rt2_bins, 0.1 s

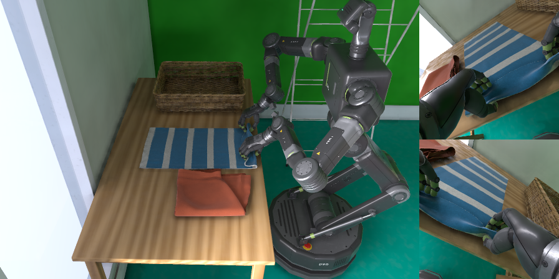R 398 -111 20, 4 16 -99, 100 -1 4, 15, tips 16 37 121, 21 65 124, 4 68 124, -12 67 122, -27 69 110. L 399 69 21, 4 -15 -99, -100 -1 -4, 41, tips 16 -22 124, 21 -78 125, 4 -79 125, -13 -76 122, -28 -78 109. Base. Camera 563 1306 1080, 2 -78 -62, -100 -2 0

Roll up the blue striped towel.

0 128 128 128 128 128 128 198 128 127 128 128 129 128 128 128 128 128 128 128 128 128 128 128 128 128 128 128 128 148 128 128 128 128 128 128 128 128 128 128 128 128 128 128 128 128 128 128
